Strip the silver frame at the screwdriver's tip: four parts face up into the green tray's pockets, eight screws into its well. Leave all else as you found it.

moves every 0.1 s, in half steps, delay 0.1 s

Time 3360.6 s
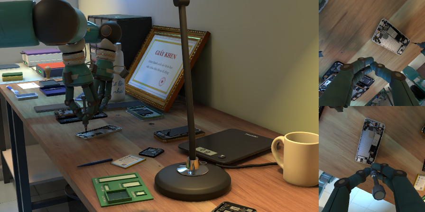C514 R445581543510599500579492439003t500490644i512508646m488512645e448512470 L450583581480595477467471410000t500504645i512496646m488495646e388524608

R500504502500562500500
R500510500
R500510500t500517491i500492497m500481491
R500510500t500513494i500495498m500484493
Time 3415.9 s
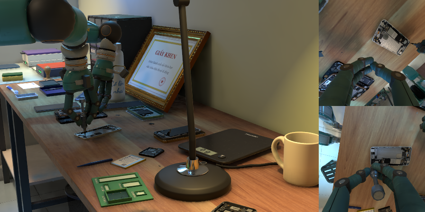C514 R443583542501600510569492572004t500490645i512508646m488512645e447510463 L450583581481595477467471410000t500504645i512496646m488495646e388524609

R500504500t500520490i500490496m500479490
hold
hold
hold
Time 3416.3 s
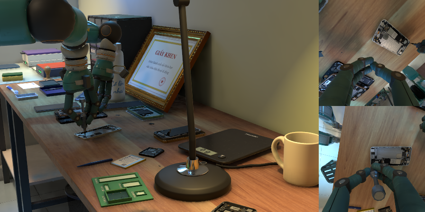C514 R443584542501600510569492572003t500490645i512508646m488512645e447510463 L450583581481595477467471410000t500504645i512496646m488495646e388524609

hold
hold
hold
hold
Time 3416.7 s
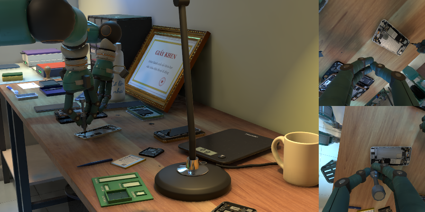C514 R443584542501600510569492572003t500490645i512508646m488512645e447510463 L450583581481595477467471410000t500504645i512496646m488495646e388524609

hold
hold
hold
hold
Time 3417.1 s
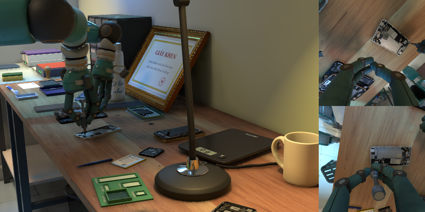C514 R443584542501600510569492572003t500490645i512508646m488512645e447510463 L450583581481595477467471410000t500504645i512496646m488495646e388524609

R502504498500470502500
R504504497500438502500
R503504495498416500500
R504504497498402500500e501502504
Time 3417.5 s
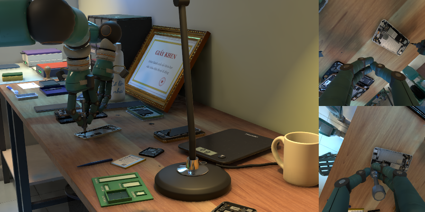C514 R443584541497599510546492589003t500490645i512508646m488512645e447511462 L450583581481595477467471410000t500504645i512496646m488495646e388524609

R504504499500396500500
R506504499500394500500
R506504499498394500500e501506518
R504504501498394500500
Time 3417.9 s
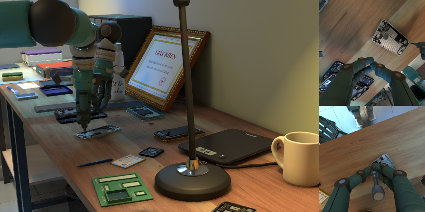C514 R445584541491600504464493593003t500490645i512508646m488512645e447512465 L450583581481595477467471410000t500504645i512496646m488495646e388524609

R504504501500394500500
R502504502500402502500e501504520
R502504502498438500500
R500504500498476500500
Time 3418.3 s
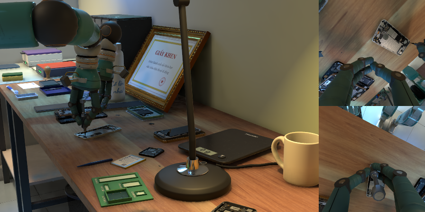C514 R445584541490599498415492553003t500490645i512508646m488512645e448513469 L450583581480595477467471410000t500504645i512496646m488495646e388525609

R500504500
hold
R500504500500500500500
hold
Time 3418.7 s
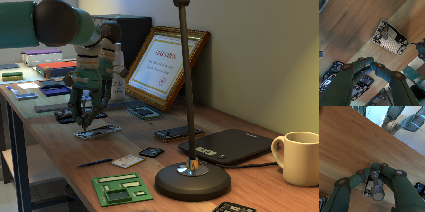C514 R445584541490599498414492551003t500490645i512508646m488512645e448513469 L450583581481595477467471410000t500504645i512496646m488495646e388524609

hold
hold
R500504500500472500500
R500504502500442500500
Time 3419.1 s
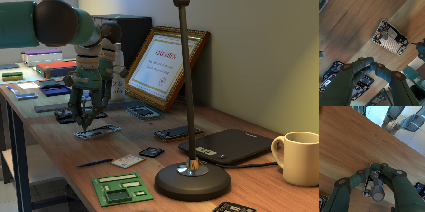C514 R445584541490599498413492549003t500490645i512508646m488512645e448513469 L450583581481595477467471410000t500504645i512496646m488495646e388524609

R501504504500422500500
R501504504498410500500e499498518
R499504504498404500500
R499504504500402500500
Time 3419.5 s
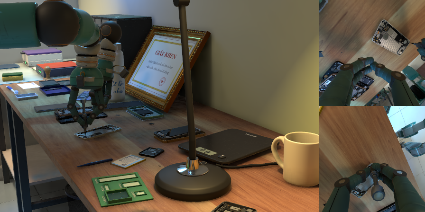C514 R446584542494599492402492483003t500490645i512508646m488512645e448513473 L450583581481595477467471410000t500504645i512496646m488495646e388524609

R499504504500402500500
R497504505500402500500e498496514
R497504505500402500500
R496504503500410500500
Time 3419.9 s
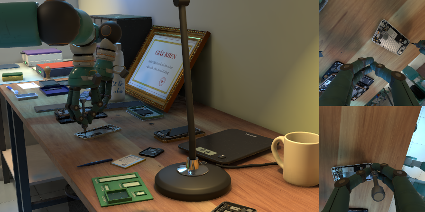C514 R445584543500599490437492423003t500490645i512508646m488512645e447513476 L450582581481595477467471410000t500504645i512496646m488495646e388524608

R496504501500442500500
hold
hold
hold
